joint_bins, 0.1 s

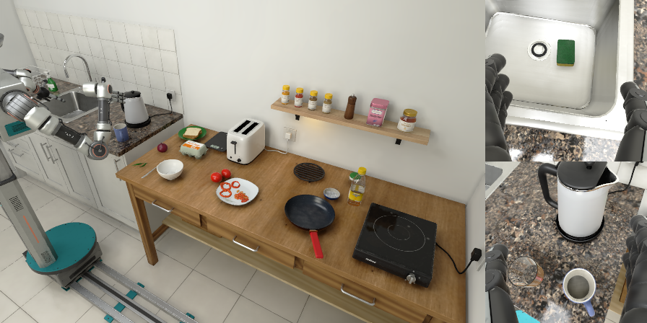R joints 32 23 -10 125 -132 91 -90, 555 -120 1187, 63 52 -57, 63 -78 0, 126, tips 0 -76 145, 23 74 147, 0 74 147, -23 74 147. L joints 73 102 -93 128 -141 46 -24, 443 524 1040, 68 20 -71, 27 -96 -1, 125, tips 0 72 145, 23 -71 147, 0 -71 147, -23 -71 147. Torso joints 819. Base. Camera -256 -1900 1948, 62 54 -57, 66 -75 -1

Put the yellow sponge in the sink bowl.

128 128 128 128 128 128 128 255 128 128 128 128 128 128 128 128 128 128 128 128 128 128 128 128 128 128 128 254 128 128 128 128 128 128 128 128 128 128 128 128 128 128 128 128
